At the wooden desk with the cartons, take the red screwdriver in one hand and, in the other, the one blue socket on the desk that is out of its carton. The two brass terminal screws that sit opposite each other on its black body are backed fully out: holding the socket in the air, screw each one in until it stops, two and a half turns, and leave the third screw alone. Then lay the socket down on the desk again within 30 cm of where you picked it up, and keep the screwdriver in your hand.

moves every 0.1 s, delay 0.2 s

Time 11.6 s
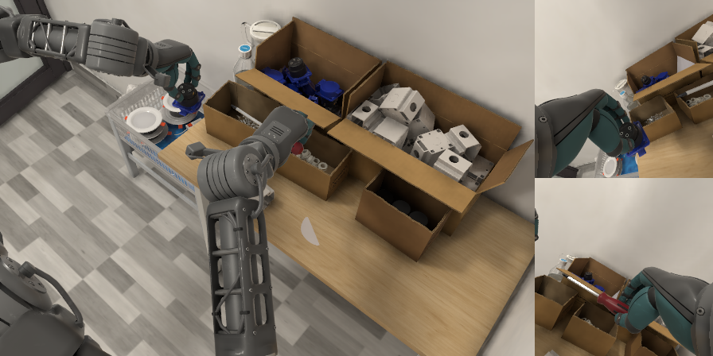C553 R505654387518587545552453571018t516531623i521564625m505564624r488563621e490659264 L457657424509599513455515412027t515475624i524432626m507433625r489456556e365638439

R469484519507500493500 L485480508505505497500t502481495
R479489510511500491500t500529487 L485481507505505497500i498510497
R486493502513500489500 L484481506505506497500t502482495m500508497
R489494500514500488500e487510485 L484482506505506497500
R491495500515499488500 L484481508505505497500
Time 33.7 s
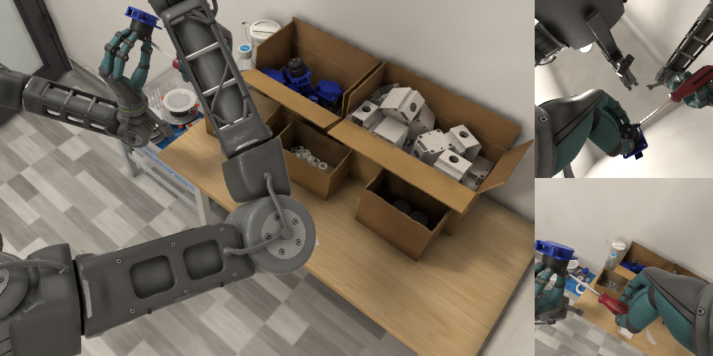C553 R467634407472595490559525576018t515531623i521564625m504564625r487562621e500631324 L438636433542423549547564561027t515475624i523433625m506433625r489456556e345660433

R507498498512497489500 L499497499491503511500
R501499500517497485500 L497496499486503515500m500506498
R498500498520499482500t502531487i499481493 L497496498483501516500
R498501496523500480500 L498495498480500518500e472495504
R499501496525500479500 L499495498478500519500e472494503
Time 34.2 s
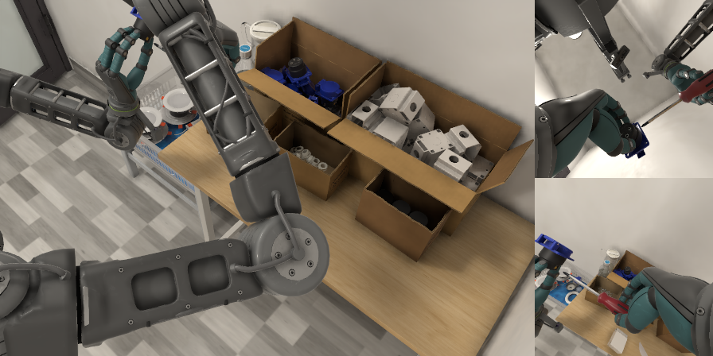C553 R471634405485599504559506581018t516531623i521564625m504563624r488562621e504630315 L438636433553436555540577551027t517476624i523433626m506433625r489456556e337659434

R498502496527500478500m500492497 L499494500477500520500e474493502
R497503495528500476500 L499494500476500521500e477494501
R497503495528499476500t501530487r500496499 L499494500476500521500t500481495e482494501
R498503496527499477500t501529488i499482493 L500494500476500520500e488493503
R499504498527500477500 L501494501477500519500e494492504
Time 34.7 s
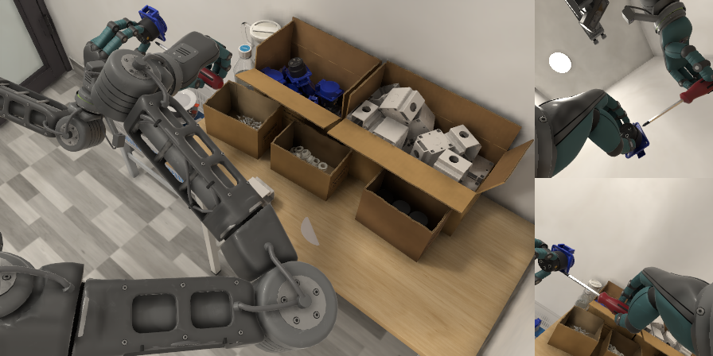C553 R472634405522586547550449570018t516531623i522564625m504564624r488562621e506637299 L438635433567483572509598515027t517476624i523433626m506433625r489456556e324657435

R499505499527500477500 L501494502477500519500e500491506
R499506499527500477500 L501495502477500520500e506490507
R500507499527500477500 L502496502477500520500e512489509
R501507499527500477500t501528489m501493497 L503496502477500520500e517488510
R501506500527500477500 L503496503476500520500e521487510
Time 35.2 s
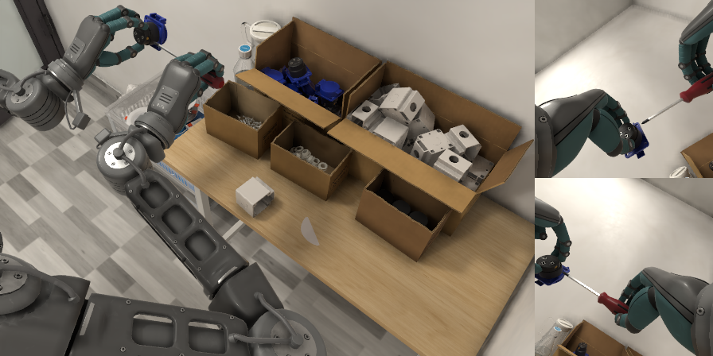C553 R472635405547540578520409535018t515531623i522564625m504564624r487562621e502647287 L438634434564536568475593474028t515475624i523433626m506433625r489456556e321652437

R501506501526500478500 L503497503477500519500e524486509
R500506501525500479500 L503498503479500518500
R499505502522499481500 L503499503481501517500
R497503503519499484500 L503499502483501515500
R496502504515500487500 L502499502486500511500
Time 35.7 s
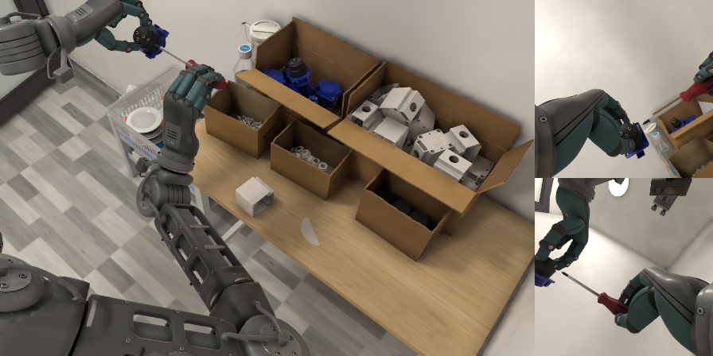C553 R472637405552482583482402490018t515531623i522564625m505564624r487562621e498654289 L439634434544578544448563442028t515475624i523433626m506433625r489456556e332646442

R497501503509500493500 L501499501492500506500
R499500501
hold
hold
hold
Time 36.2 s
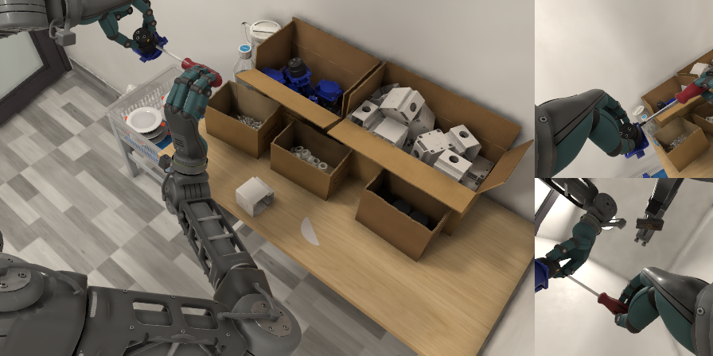C553 R471637406546455577465412469018t515531623i522564625m505564624r487562621e496657297 L439634434531591527439541432028t515475624i523433626m506433625r489456556e339644443

hold
R501499500
hold
hold
hold
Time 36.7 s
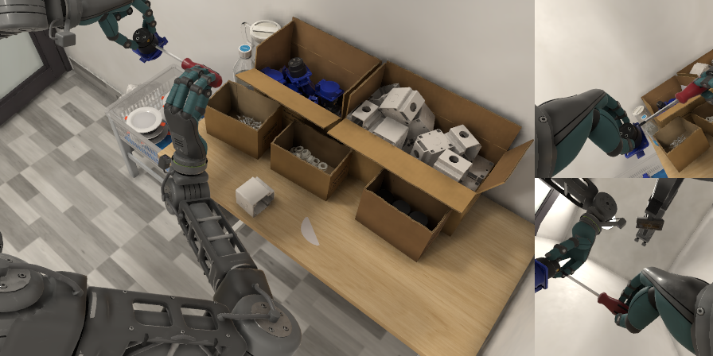C553 R471637406546455577465411469018t515531623i522564625m505564624r487562621e496657297 L439634434531591527439541432028t515475624i523433626m506433625r489456556e339644443

R498500502
R497500504e500499506
hold
hold
hold
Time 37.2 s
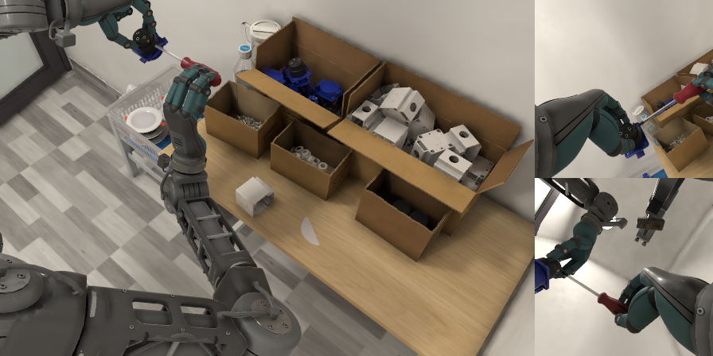C553 R470637407546455577465411469018t515531623i522564625m505564624r487562621e496657298 L439634434531591527439541432028t515475624i523433626m506433625r489456556e339644443

hold
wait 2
R499500500
Lt500482495
hold
R500500500
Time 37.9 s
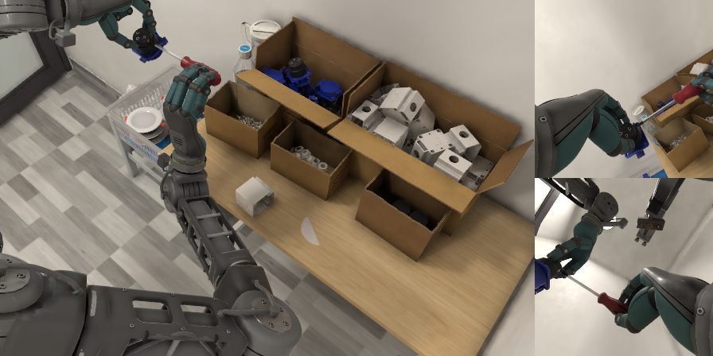C553 R470637407546455577465411469018t515531623i522564625m505564624r487562621e496656298 L439634434531591527439541432028t515475624i523433626m506433625r489456556e339644443

hold
hold
R499501501 Lt502481495i499510497m501508498
R498501502
R496500504
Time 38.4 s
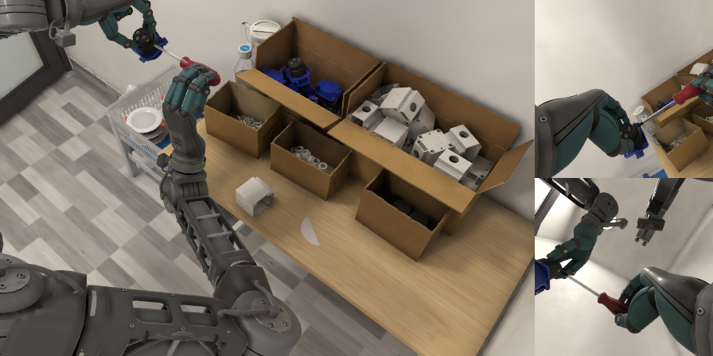C553 R470637407546455577465411469018t515531623i522564625m505564624r487562621e496657298 L439634434531591527439541432028t514475624i523433626m506432625r489456556e339644443

R495499505
Lt503483495i498509497m499508497
R498500502
L501500499500500500500t506483496i498508498
Lt506480495i499509498
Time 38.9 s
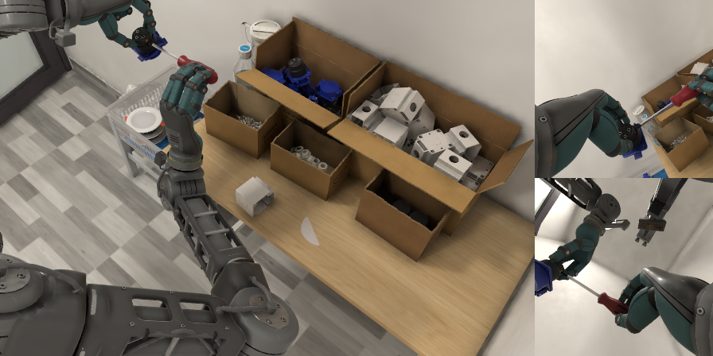C553 R469637408546455577465411469018t515530623i522564625m505564624r487562621e495657300 L439634434531591527439541432027t512475624i524434625m507432626r489456556e339644443

R499500500t502529488i498483494r501495498 Lt506475493i499511497m500510496
R502499497 Li499512496
R506499494 Lt505477493
hold
R503500498 Lt502478494i498512497m500509497
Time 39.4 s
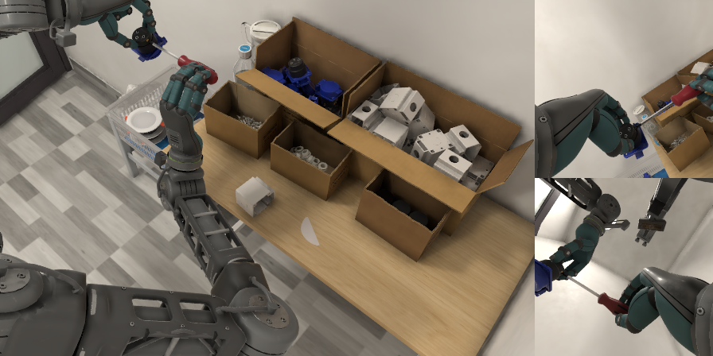C553 R469637408546455577465411469018t514531623i520564625m505564624r488562621e495657299 L439634434530591528439541432027t515475624i524433625m506433625r489456556e339643443

Lt502477493
hold
Lt501478493
R500501500 Lt501479494
R499503501 Lt501480494i498512496m500508497
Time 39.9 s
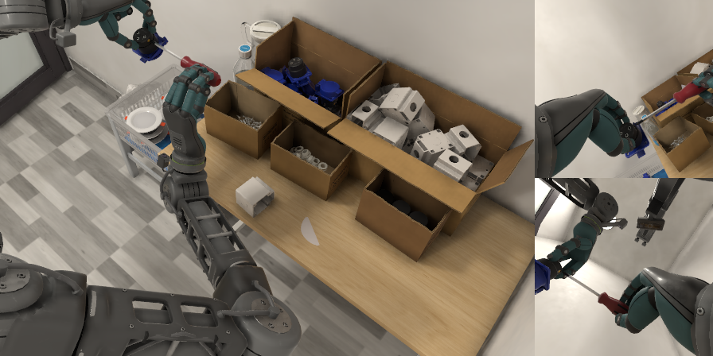C553 R470637407546455577465411469018t515531623i520564625m505564624r488562621e496657298 L439634434531591527439541432027t517475624i524432625m507433625r489456556e339644443

hold
Li499511497
hold
Lt501478494i499512497m499509497
hold
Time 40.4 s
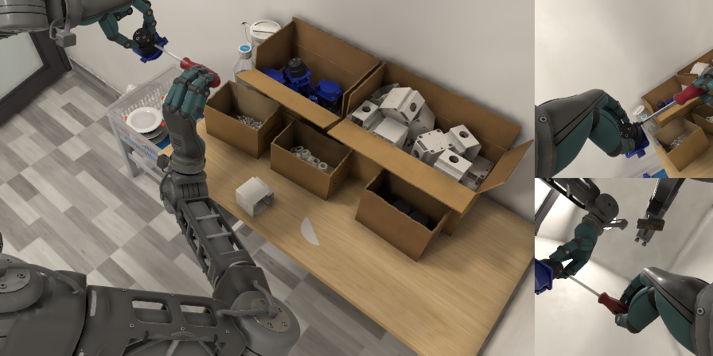C553 R470637407546455577465411469018t515531623i520564625m505564624r488562621e495657298 L439634434531591527439541432027t516475624i523433625m507433625r489456556e339644443

R499500501
R498500502
R496500503 Lt502479494i498511497
R495500504
R496500503 Lt502480495m500508497
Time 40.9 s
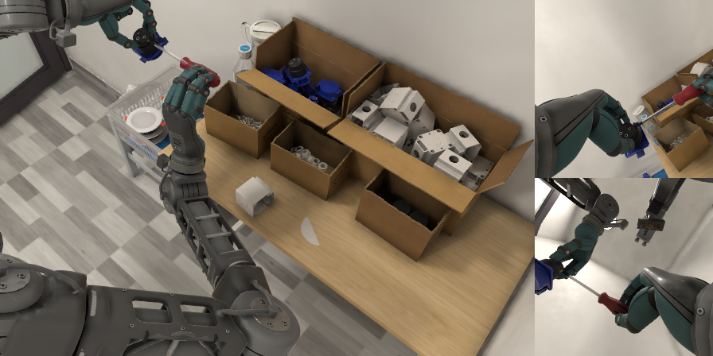C553 R470637407546455577465411469018t515531623i520564625m505564624r488562621e495657299 L439634434531591527439541432027t515475624i524433625m506433625r489456556e339644443

hold
hold
hold
R498498501494500505500 L500500498505500495500t504481495i498509497
R498496500488500510500 L499501497511500491500t505482495
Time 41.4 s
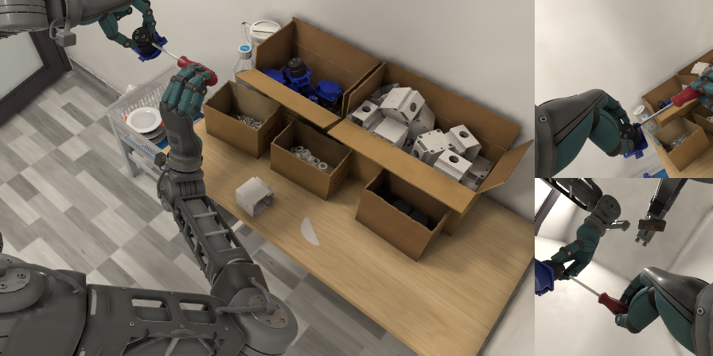C553 R469638408546455577465411469018t515531623i520564625m505564624r488562621e495658300 L439634434530591528440541432027t514475624i524433625m506432625r489456556e339643443

R497496498484500513500 L498502495513500489500
R498496498484500513500 L498502495513501488500t505480494
R498495500484500513500e504495488 L499501496514501488500t504478494i499511497m500509497e482506497
R498495501484500513500e504495491 L499501497514500488500t503476493i499512497m500510497e483505497
R498495500485500513500t502529487i501482493m500492497r501497499e504495493 L500502497514500488500t503475492i499513496m500511496
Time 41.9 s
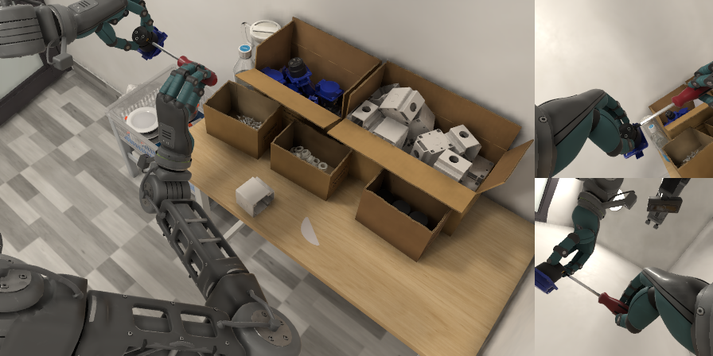C553 R468637408552479583480403487018t514531623i520564625m505564624r488562621e496657294 L439634434542580542447559440027t515475624i523433625m506433625r489456556e333646442

R498495499485500514500 L500503497513501488500
R498495500484500514500 L499503496513501488500t504477493
R498495500484499513500 L499502497514500488500i498512497m500511496
R498495500484499513500 L499502497514500488500
R498495500484500513500 L500502497514501488500
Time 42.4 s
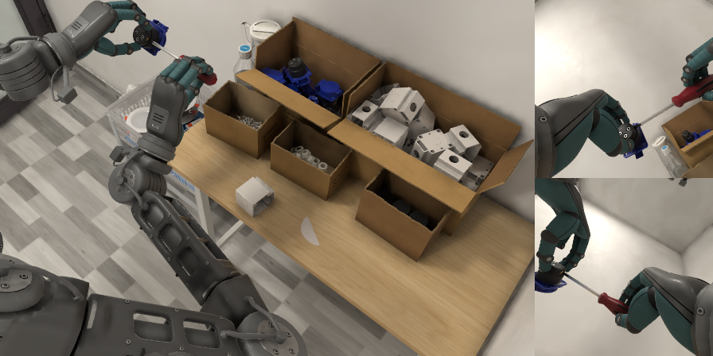C553 R468636408553514584504401514018t515531623i521564625m504564624r488562621e497655290 L439634434556558559461581457027t514475624i523433625m506432625r489456556e325650440

R498495501484500513500t502530487i499481493r500496499e505492510 L500503498513501488500t504479494i499511497m500509497
R498496502484500513500e506489512 L500503498513500488500e496506496
R499496501484499513500 L500503498514500488500t504480494i499510497
R500496501484499513500 L501503497514501488500t504481495
R499496501484500513500 L501504498514501488500
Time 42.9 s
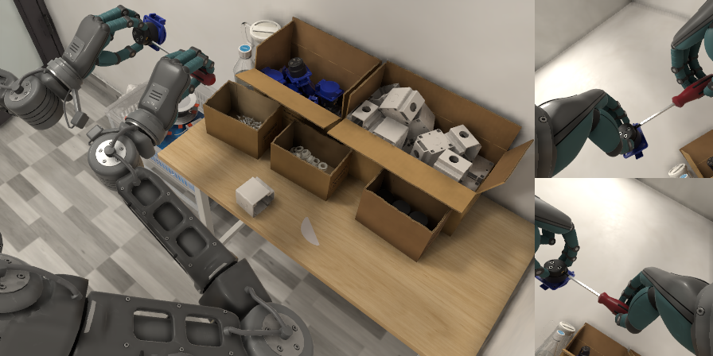C553 R468635407546547575525412540018t515531623i521564625m504564625r488562621e499652293 L438634434565530570479595478027t514475624i523433625m506432625r489456556e320654437

R499496502484500513500 L500503498514500488500
R499497502484500514500 L501503499514500488500
R500497502484499514500e503488519 L501503499514501488500t504480494
R500497502484499513500 L501503499514501488500
R500497502484499513500t502529488 L501503498513500488500e513503500
